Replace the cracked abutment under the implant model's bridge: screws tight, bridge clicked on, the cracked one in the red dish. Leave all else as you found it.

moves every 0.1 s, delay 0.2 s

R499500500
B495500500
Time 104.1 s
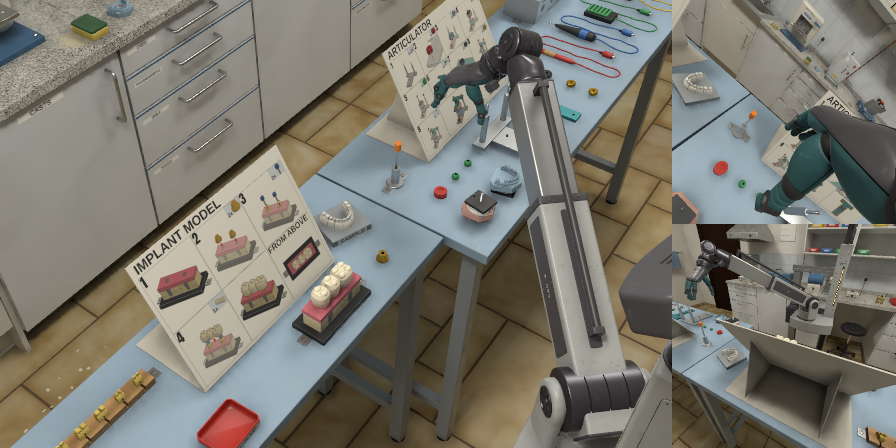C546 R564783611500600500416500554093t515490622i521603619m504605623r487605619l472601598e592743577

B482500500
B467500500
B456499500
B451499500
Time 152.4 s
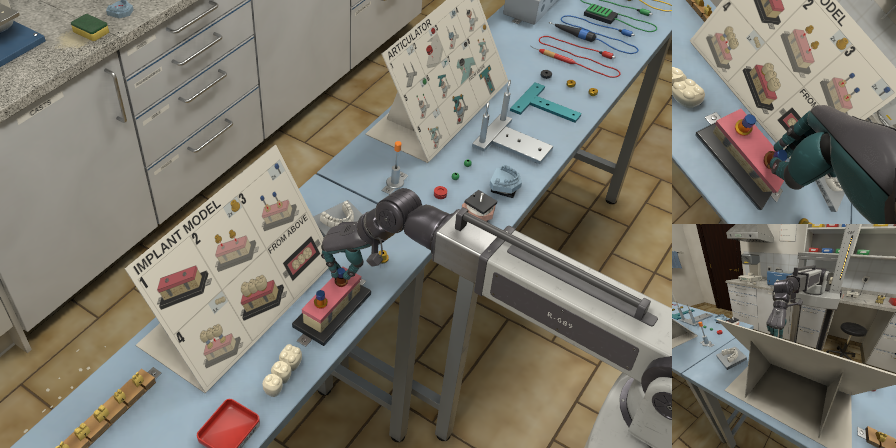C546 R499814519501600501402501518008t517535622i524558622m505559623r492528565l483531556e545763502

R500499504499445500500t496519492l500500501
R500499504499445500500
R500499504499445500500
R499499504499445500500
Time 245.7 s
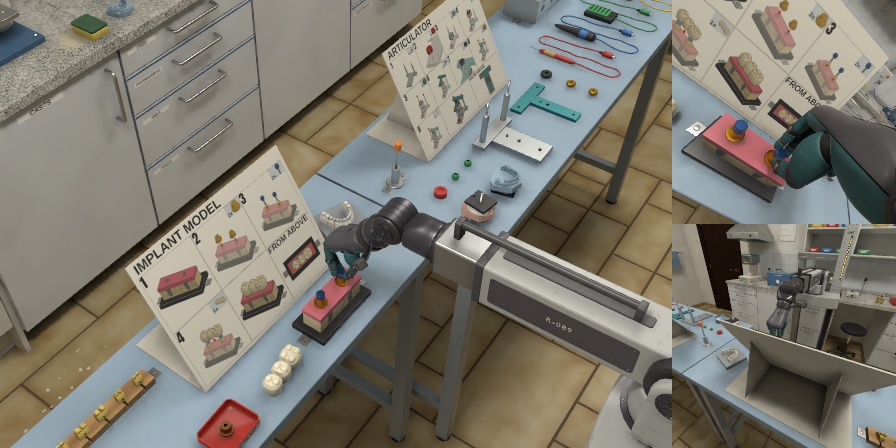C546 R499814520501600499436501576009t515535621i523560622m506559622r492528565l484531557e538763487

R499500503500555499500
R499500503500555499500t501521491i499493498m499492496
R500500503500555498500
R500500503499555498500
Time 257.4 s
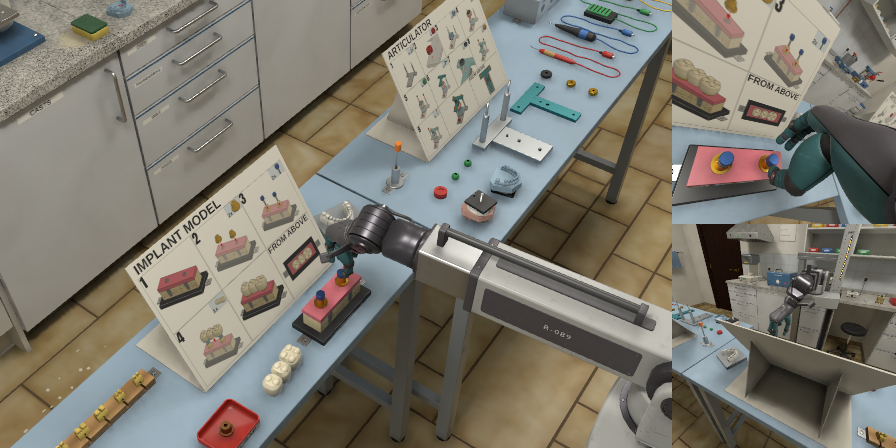C546 R497806518500600500457500590039t515521622i524575623m506575623r491531578l482532570e534756481

R473502461499481500500
R473502461499481500500t500497500
R473503461499481501500
R473503461499482501500
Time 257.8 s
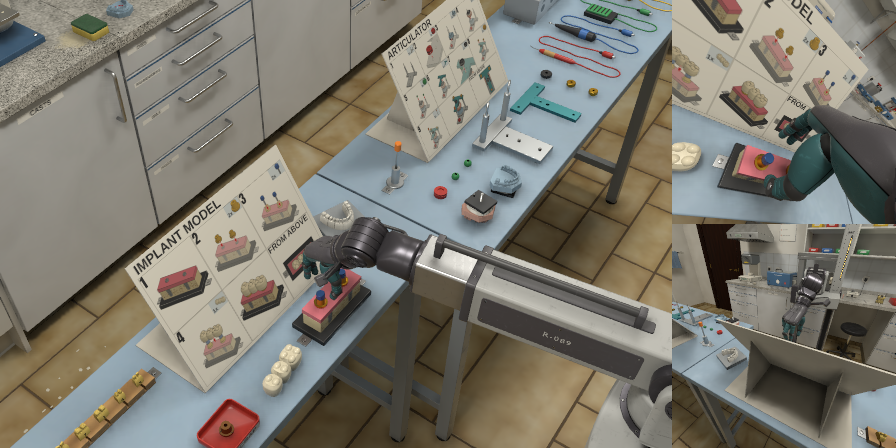C546 R486806501501600500433500575059t515511622i524585623m506585623r491531578l482532570e529756472

R473503461499482500500
R475506464499481500500
R478511469499482501500
R484520478499488501500
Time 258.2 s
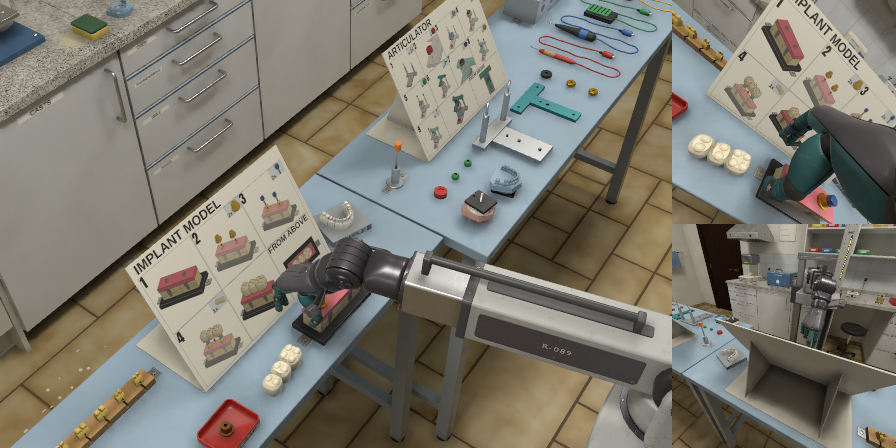C546 R475808484501600501415501553060t515510622i524585623m506585623r491531578l482532570e522758464

R489526486
R495523494499499500500
R499515499
R500507501
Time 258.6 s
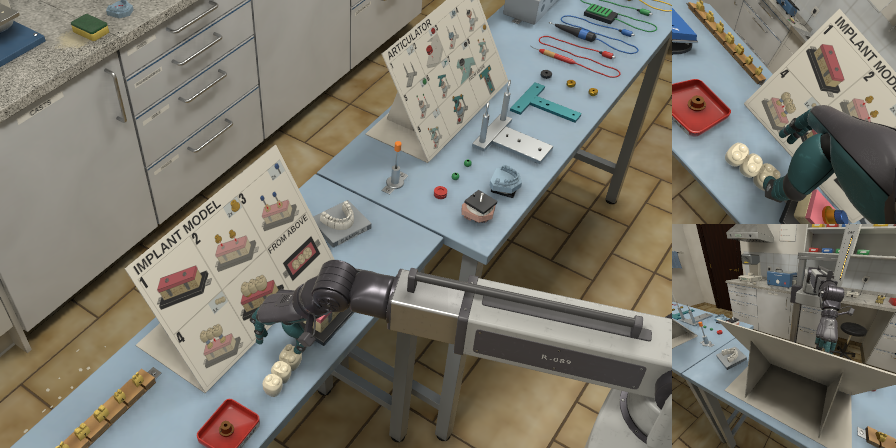C546 R469816475500600500409500541060t515510622i524585623m506585623r491531578l482532570e519765460

hold
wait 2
Rt500498500i499503499m500501500r500500501
Rt500492501i499509499m500506501r499503513l500501506
Rt500485501i498514497m499513501r497521534l497512523
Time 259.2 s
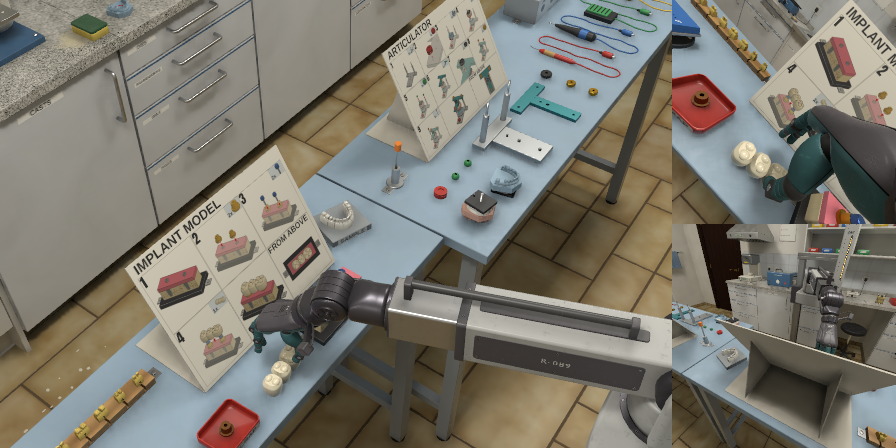C546 R468819475500600500409500540060t515510622i524585623m506585623r491531578l482532570e519767460

Rt500483500i498514497m498517500r496555540l492540534
Rt500488499i498509497m498513499r497568524l491561522
Rl494552505
Rl498527495
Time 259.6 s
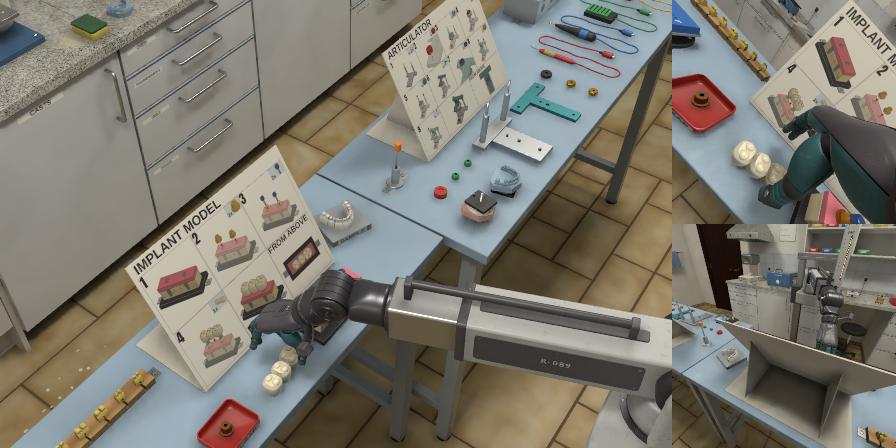C546 R468819475500600500409500540092t515493623i522601620m505601624r487568620l477558602e519767460

Rr501507498l500510496
R500501501t500502500i500499501m500498500r501499500l499501500
R500504501t500505500i500495502m500495500r500494500l499496502
R501508501t500508500i500492502m500492500r500491500l500493503
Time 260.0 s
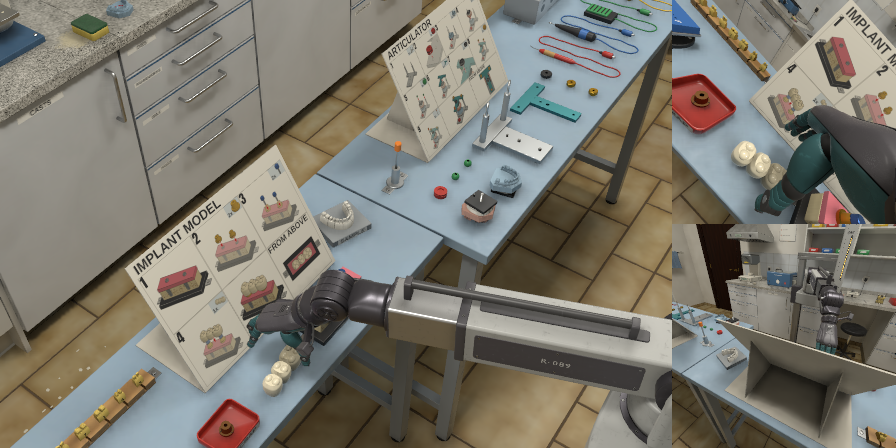C546 R468819475500600500409500540093t515490622i521603619m504605623r488604619l472598600e519767460

R501513501t500510500i500491503m500490500r500490500l501492503
R501517501t500511500i500491502m500489500r500490500l500494503
R500518502t500511500i500493502m500489500r500496500l500495502
R500519502t500508500m500495500r500496500l500501500
